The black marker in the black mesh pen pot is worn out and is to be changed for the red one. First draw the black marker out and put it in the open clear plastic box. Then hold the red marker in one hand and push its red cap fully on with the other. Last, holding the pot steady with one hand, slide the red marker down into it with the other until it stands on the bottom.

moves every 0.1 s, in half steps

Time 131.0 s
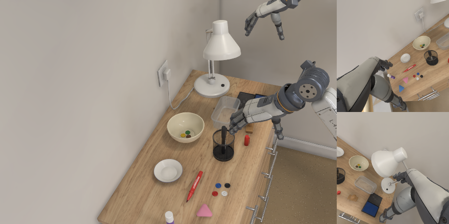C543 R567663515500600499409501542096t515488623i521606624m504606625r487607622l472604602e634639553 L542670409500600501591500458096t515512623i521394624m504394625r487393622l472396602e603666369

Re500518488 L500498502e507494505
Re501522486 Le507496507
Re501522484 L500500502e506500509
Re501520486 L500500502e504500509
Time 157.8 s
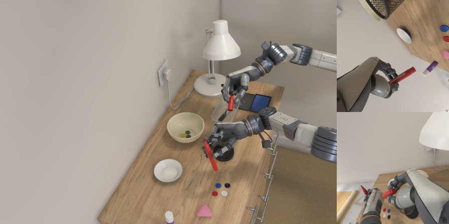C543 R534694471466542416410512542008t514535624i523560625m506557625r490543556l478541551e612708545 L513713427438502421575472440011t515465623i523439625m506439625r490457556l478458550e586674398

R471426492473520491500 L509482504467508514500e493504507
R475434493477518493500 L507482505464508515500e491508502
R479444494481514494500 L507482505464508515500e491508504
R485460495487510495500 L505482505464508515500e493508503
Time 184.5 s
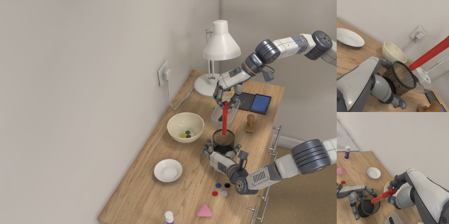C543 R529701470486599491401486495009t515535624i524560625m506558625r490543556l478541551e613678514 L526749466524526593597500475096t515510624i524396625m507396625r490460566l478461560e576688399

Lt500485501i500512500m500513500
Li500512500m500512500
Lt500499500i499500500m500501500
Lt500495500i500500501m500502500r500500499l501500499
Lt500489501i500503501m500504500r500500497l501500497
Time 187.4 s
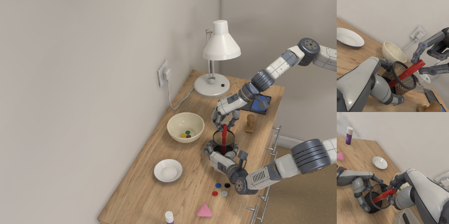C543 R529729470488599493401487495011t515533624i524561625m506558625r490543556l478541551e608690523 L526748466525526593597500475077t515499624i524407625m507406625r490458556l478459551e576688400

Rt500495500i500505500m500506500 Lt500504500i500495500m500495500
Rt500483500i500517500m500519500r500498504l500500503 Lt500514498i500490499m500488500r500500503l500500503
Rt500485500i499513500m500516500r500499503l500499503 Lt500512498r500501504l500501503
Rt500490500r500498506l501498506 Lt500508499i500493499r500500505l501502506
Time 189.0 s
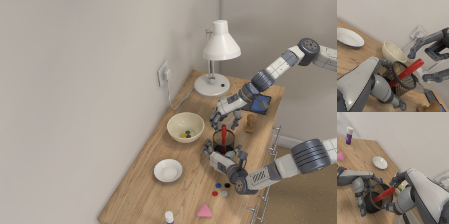C543 R529729470488599493401487495045t515516624i524576625m506577625r490540566l479540559e608690523 L526748466525526593597499474096t515512623i524395624m507394625r490460566l479461560e576688400

hold
hold
hold
hold
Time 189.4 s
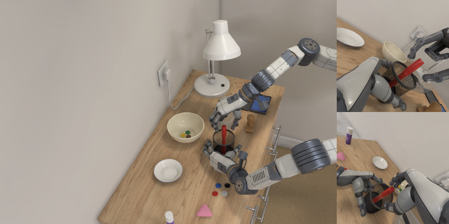C543 R529729470488599493401487495045t515516624i524576625m506577625r490540566l479540559e608690523 L526748466525526593597499474096t515512623i524395624m507394625r490460566l479461560e576688400

hold
hold
R500496500
R500482500
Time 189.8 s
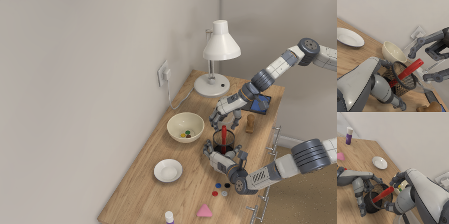C543 R529729470488599493401487495045t515516624i524576625m506577625r490540566l479540559e608690523 L526748466525526593597499474096t515512623i524395624m507394625r490460566l479461560e576688400

R500464500 L499498496
R502440502 L494496476
R502422502 L489492455
R502416502 L484486446
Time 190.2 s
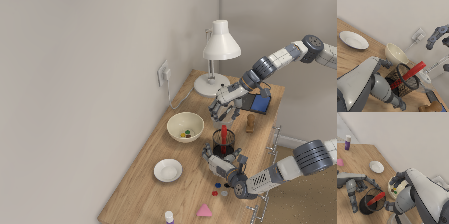C543 R529717471488599493401487495045t515516624i524576625m506577625r490540566l479540559e610686520 L525748461525526593597499474096t515512623i524395624m507394625r490460566l479461560e577688398

R502422500 L484480448
R502436502 L485472452
R502452502 L487462455
R500474500 L488450459e515474497
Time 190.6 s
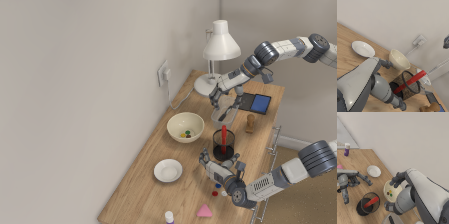C543 R529702471488599493401487495045t515516624i524576625m506577625r490540566l479540559e611681514 L522741449525526593597499474096t515512623i524395624m507394625r490460566l479461560e580686395

L491444465e516470501
L494462480e512480500
R500500500 Le504496499
hold
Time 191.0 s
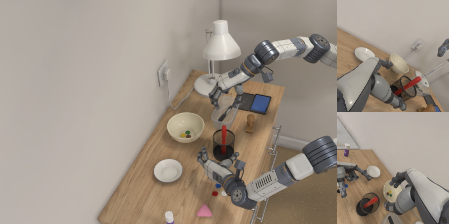C543 R529702471488599493401487495045t515516624i524576625m506577625r490540566l479540559e612680513 L521734445525526593597499474096t515512623i524395624m507394625r490460566l479461560e582682395

hold
hold
L500500500
hold
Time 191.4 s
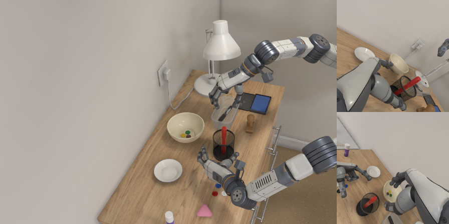C543 R529702471488599493401487495045t515516624i524576625m506577625r490540566l479540559e612680513 L521734445525526593597499474096t515512623i524395624m507394625r490460566l479461560e582682395

L500500500500498502500
hold
hold
hold
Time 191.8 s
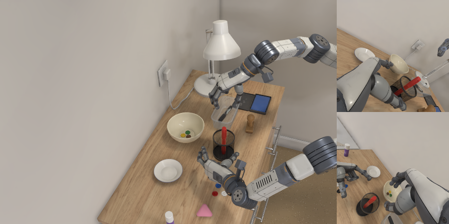C543 R529702471488599493401487495045t515516624i524576625m506577625r490540566l479540559e612680513 L521734445524526593597500475096t515512623i524395624m507394625r490460566l479461560e582682395

hold
hold
hold
hold
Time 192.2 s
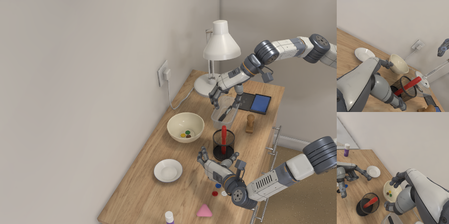C543 R529702471488599493401487495045t515516624i524576625m506577625r490540566l479540559e612680513 L521734445524526593597500475096t515512623i524395624m507394625r490460566l479461560e582682395

hold
hold
hold
hold
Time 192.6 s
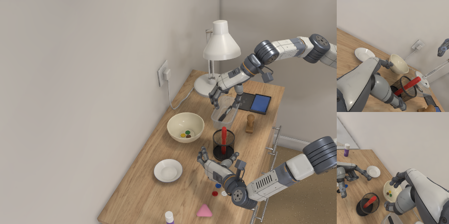C543 R529702471488599493401487495045t515516624i524576625m506577625r490540566l479540559e612680513 L521734445524526593597500475096t515512623i524395624m507394625r490460566l479461560e582682395

hold
hold
hold
hold
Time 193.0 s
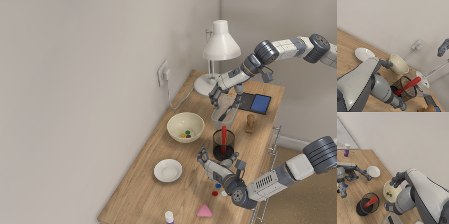C543 R529702471488599493401487495045t515516624i524576625m506577625r490540566l479540559e612680513 L521734445524526593597500475096t515512623i524395624m507394625r490460566l479461560e582682395

hold
hold
hold
hold
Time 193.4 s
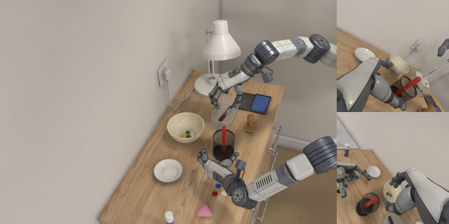C543 R529702471488599493401487495045t515516624i524576625m506577625r490540566l479540559e612680513 L521734445524526593597500475096t515512623i524395624m507394625r490460566l479461560e582682395

hold
hold
hold
hold
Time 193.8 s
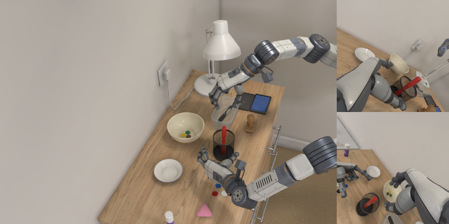C543 R529702471488599493401487495045t515516624i524576625m506577625r490540566l479540559e612680513 L521734445524526593597500475096t515512623i524395624m507394625r490460566l479461560e582682395

done
